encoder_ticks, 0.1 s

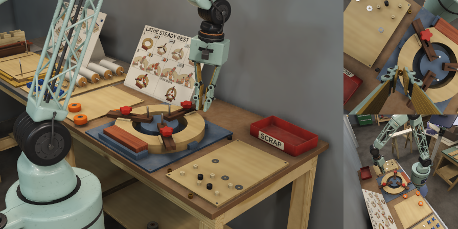R joints 100 19 115 1 51 -36, -69 -581 132, 3 10 -99, 90 42 7, 15. Torso joints 10. Camera -1154 538 827, 67 -60 -43, -67 -74 -1
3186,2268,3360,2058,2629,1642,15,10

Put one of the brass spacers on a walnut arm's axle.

3152,2221,3407,2099,2596,1590,7,10
